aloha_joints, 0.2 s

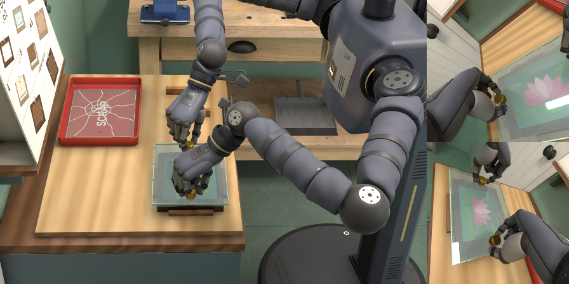R joints 101 21 -104 106 -111 52 -129, 505 55 68, 0 -1 -100, 72 69 0, 11, tips 15 29 124, 15 66 126, 7 43 74, -10 40 65, -21 39 58. L joints 70 58 -66 119 53 -80 57, 532 229 68, 0 0 -100, -100 2 0, 12, tips 15 -28 124, 15 -67 125, 7 -43 73, -10 -40 65, -21 -39 59. Torso joints 586. Base. Camera 755 1415 1092, -18 -79 -59, -98 20 3
[1.216, 1.015, -1.154, 2.082, 0.925, -1.397, 0.998, 0.12, 0.015, -0.028, 0.124, 0.015, -0.067, 0.125, 0.007, -0.043, 0.073, -0.010, -0.040, 0.065, -0.021, -0.039, 0.059, 1.771, 0.368, -1.810, 1.842, -1.935, 0.902, -2.247, 0.12, 0.015, 0.029, 0.124, 0.015, 0.066, 0.126, 0.007, 0.043, 0.074, -0.010, 0.040, 0.065, -0.021, 0.039, 0.058, 0.586, 0.000, 0.000, 0.000]

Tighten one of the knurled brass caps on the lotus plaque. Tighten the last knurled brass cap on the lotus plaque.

[1.225, 0.917, -1.167, 2.082, 0.811, -1.644, 1.324, 0.09, 0.014, -0.030, 0.124, 0.015, -0.064, 0.125, 0.006, -0.044, 0.074, -0.010, -0.040, 0.066, -0.021, -0.039, 0.059, 1.740, 0.403, -1.788, 1.760, -1.659, 0.774, -2.784, 0.00, 0.016, 0.036, 0.122, 0.016, 0.060, 0.124, 0.007, 0.043, 0.073, -0.010, 0.040, 0.064, -0.021, 0.039, 0.059, 0.587, 0.000, 0.000, 0.000]
